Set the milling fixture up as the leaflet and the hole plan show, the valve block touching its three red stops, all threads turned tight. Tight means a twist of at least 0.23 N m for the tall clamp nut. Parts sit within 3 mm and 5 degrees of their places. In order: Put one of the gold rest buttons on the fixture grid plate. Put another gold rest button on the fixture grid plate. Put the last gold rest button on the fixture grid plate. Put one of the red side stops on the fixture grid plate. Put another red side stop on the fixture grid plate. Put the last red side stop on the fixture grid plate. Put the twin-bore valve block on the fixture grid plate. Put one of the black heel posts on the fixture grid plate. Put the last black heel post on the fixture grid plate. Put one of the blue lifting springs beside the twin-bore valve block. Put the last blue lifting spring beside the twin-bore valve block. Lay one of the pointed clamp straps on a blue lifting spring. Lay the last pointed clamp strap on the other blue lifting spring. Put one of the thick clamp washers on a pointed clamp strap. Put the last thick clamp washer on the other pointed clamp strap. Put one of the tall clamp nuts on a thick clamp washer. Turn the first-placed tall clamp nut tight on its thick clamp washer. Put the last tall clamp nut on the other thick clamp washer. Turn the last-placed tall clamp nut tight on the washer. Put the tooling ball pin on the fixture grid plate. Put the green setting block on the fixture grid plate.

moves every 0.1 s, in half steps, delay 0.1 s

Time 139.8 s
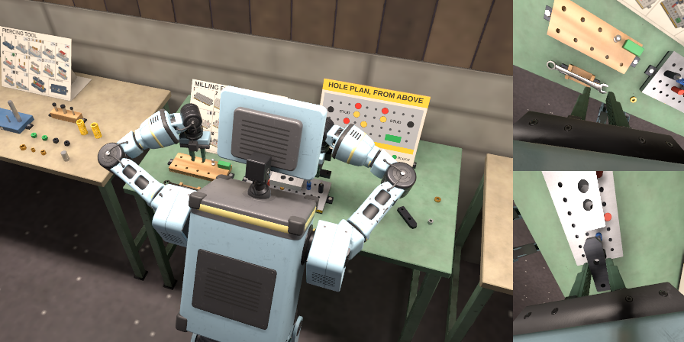C546 R545832561500600499533501594028e604791514 L432825576500600501599500490030e364795551

R490524508
hold
hold
hold
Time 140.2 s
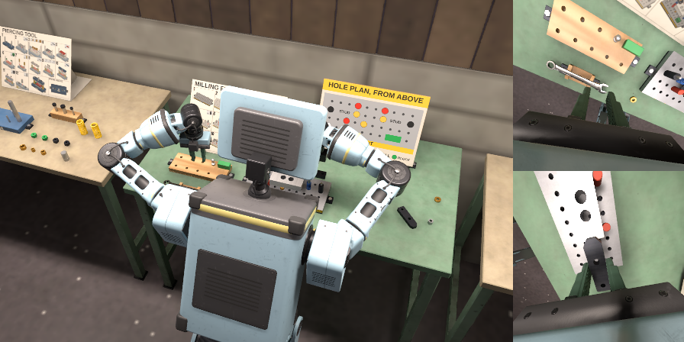C546 R542836564500600499533500594028e601793516 L432825576500600501599500489030e364795551

hold
R500502500501500498500
R500508500501502498500
R498510499
R500510500
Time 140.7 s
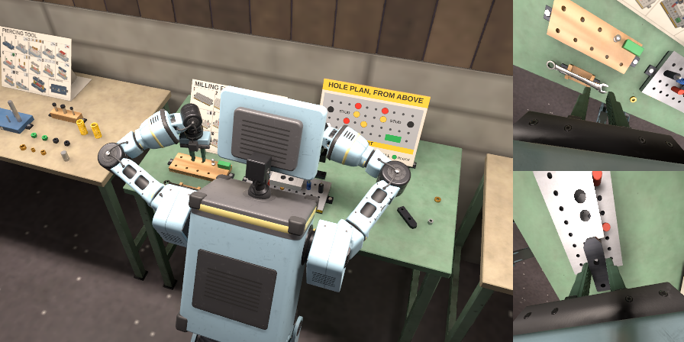C546 R542837564501600500534500594028e601794516 L432825576500600501599500490030e364795551

R500510500
R501510498
R500510500
R500510500
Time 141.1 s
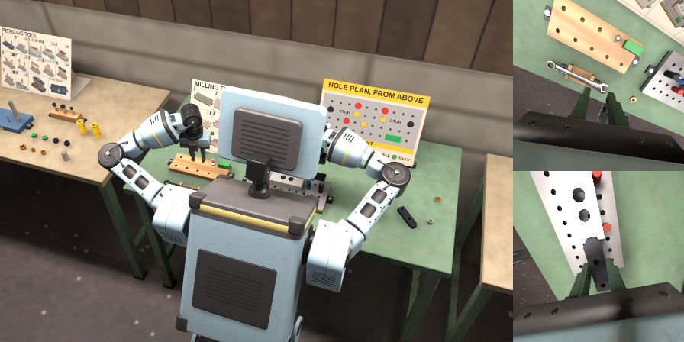C546 R542839564501600500534500594028e602795516 L432825576500600501599500490030e364795551

R500510500
R500508500
R500508500
R500510500
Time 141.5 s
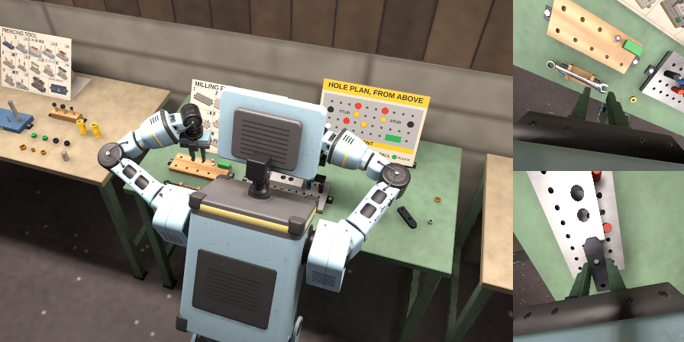C546 R542842564501600500534500594028e602796516 L432825576500600501599500490030e364795551

R500512500
R500510500
R500510500
R500510500
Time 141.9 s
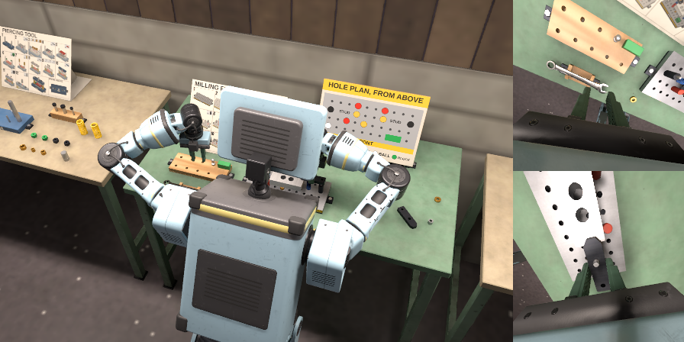C546 R542844564501600500534500594028e602798516 L432825576500600501599500490030e364795551

R501510498
R501508498
R500510500
R500510500
